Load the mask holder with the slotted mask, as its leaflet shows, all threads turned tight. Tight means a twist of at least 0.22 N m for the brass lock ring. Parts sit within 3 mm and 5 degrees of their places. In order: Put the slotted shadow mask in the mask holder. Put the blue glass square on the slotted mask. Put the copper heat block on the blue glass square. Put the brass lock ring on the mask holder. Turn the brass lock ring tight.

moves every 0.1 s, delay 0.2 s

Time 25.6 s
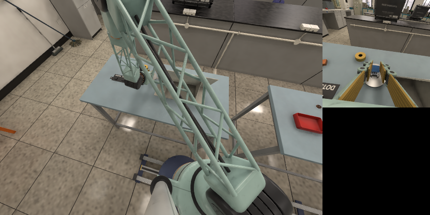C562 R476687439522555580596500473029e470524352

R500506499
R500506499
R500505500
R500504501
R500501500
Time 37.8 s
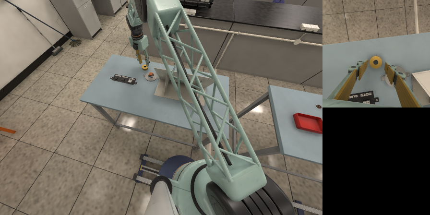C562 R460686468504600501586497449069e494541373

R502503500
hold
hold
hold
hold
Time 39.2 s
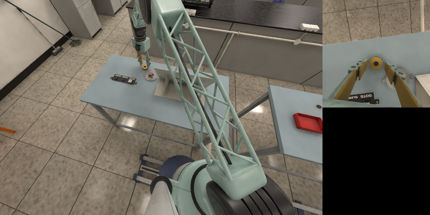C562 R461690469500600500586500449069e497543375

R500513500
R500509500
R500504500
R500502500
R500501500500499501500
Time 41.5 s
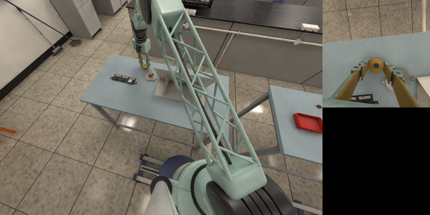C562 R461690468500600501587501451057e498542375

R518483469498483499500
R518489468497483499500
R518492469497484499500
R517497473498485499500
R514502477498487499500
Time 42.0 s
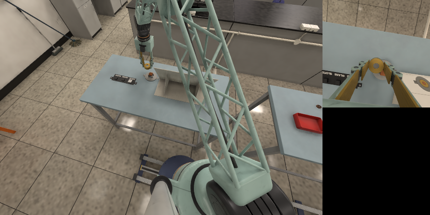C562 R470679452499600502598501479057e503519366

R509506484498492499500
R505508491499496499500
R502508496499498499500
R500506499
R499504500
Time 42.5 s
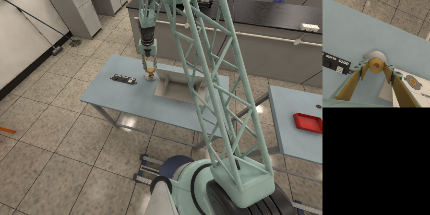C562 R476680441499600501600501498057e506512363

R500502500
hold
hold
hold
R499505500
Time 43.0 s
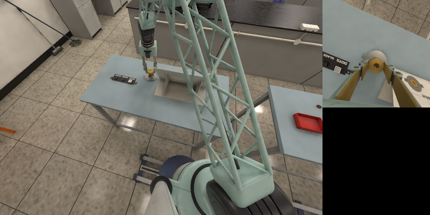C562 R476682441500600500600500498057e505514363

R499510500
R499512500
R499510500
R499508500
R500507500
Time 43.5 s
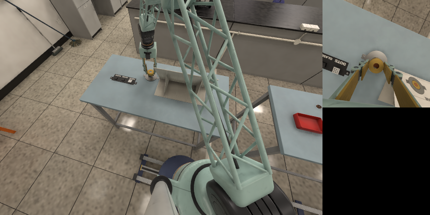C562 R476686441500600500600500498057e505516365

R500505500
R500504500
R500502500
hold
hold
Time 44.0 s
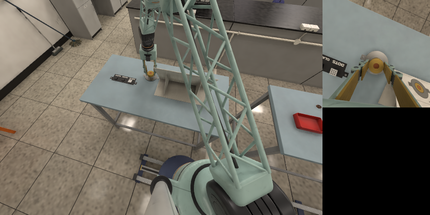C562 R476689441500600500600500498057e504518366

R500502500500511500500
R500502500500523500500
R500502500500532500500
R499502500500537500500
R499502500500540500500
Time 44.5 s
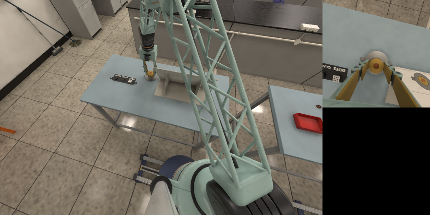C562 R476690441500600500597500476057e504518366

R499502500500541500500
R499502500500541500500
R499502500500541500500
R499502500500541500500
R499502501500541500500
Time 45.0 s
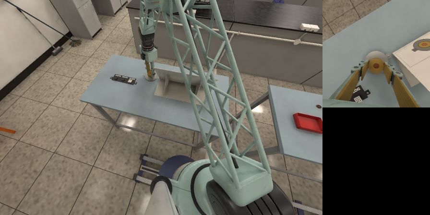C562 R476690441500600500554500416057e504518366

R499502501500541501500
R499502501500540501500
R499502501500540501500
R499502501500541500500
R499502501500541500500
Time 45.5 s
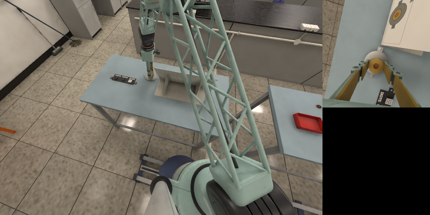C562 R476690441500600500480500402057e504518366

R499502501500541501500
R499502501501541501500
R499502501501541501500
R499501502500541500500
R499501502500541500500
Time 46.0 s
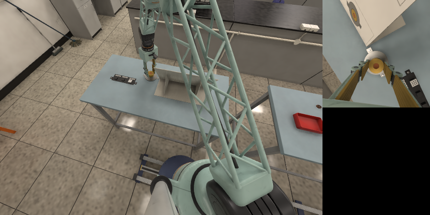C562 R476690441500600500417500444057e504518366

R499501502500541500500
R499501502501541500500
R500501502501540500500
R500501502501540500500
R500501502501541500500
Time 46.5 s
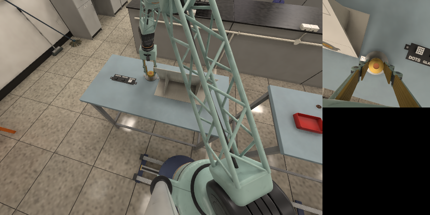C562 R476690441500600499402500518057e504519366

R500501502501541500500
R500501501501541500500
R500501501500541500500
R500501501500541500500
R500501501500541500500
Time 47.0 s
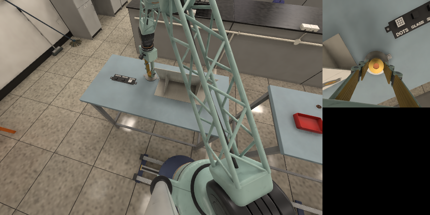C562 R476690441500600500442500581057e504518366

R500501501500541500500
R501501501500540500500
R501501501500540500500
R501501501501541500500
R500501501501541500500
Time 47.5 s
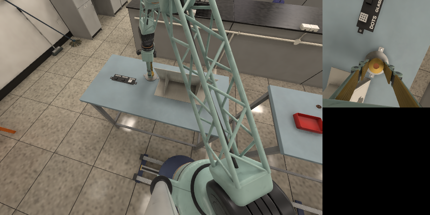C562 R476690441500600500515500599057e504519366

R500501500500539500500
R500501500500533500500
R500501500500525500500
R500501500500513500500
R500501500500504500500
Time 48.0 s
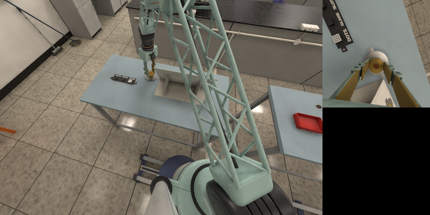C562 R476690441500600500575500566057e504519366

hold
hold
R500500500
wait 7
R500500500500500500510
hold
hold
hold
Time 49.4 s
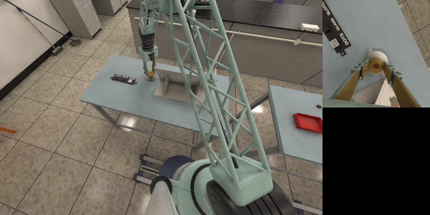C562 R476690441500600500579500561059e504519366

R500500500500499500500
R500501500500491500500
R500502500500480500500
R500501500500470500500
R500500500500463500500
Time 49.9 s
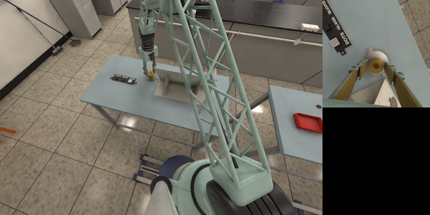C562 R476690441500600500576500565067e504519366

R500500500500461500500
R500500500500461500500
R500500500500460500500
R500500500500460500500
R500500500500461500500
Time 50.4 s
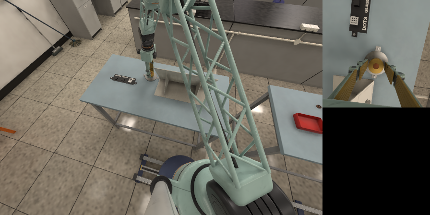C562 R476690441500600500519500598067e504519366

R500500500500461500500
R500500500500460500500
R500500500500460500500
R500500500500461500500
R500500500500461500500
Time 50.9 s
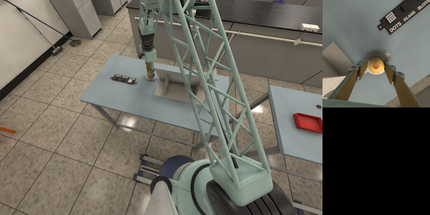C562 R476690441500600500446500584067e504519366

R500500500500461500500
R500500500500461500500
R500500501500461500500
R500500501500460500500
R500500500500460500500
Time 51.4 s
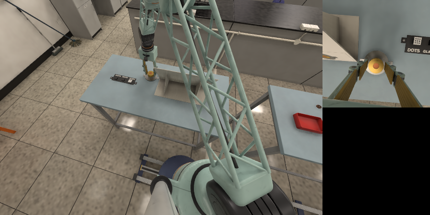C562 R476690441500600500403500524067e504519366

R500500499500461500500
R500500500500461500500
R500500500500461500500
R500500500500461500500
R500500500500461500500
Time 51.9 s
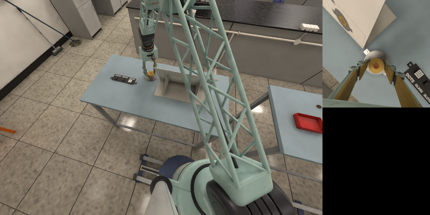C562 R476690441500600500413500451067e504519366

R500500500500460500500
R500500500500460500500
R500500500500461500500
R500500500500461500500
R500500500500461500500
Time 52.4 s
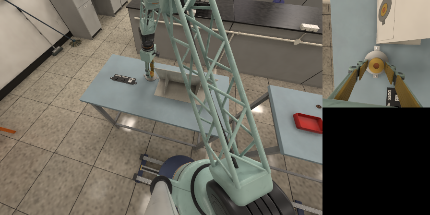C562 R476690441500600500471500404067e504519366

R500500500500461500500
R500500500500461500500
R500500500500462500500
R500500500500466500500
R500500500500474500500
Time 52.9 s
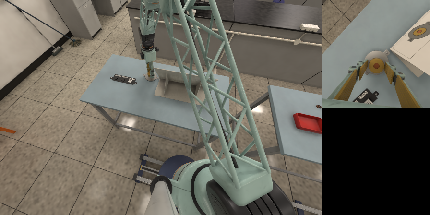C562 R476690441500600500544500410067e504519366

R500500500500486500500
hold
hold
R500500500500500500482
hold
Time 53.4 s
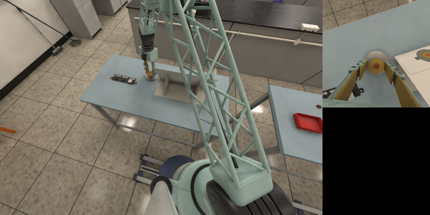C562 R476690441500600500576500435067e504519366

hold
hold
hold
R500500501500508500500
R500500501500519500491
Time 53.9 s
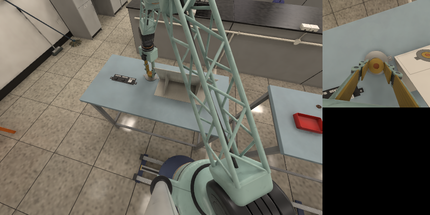C562 R476690441500600500576500435057e504519366

R500500501501529500500
R499500501501536500500
R499500501500539500500
R499500501500540500500
R500500501500540500500
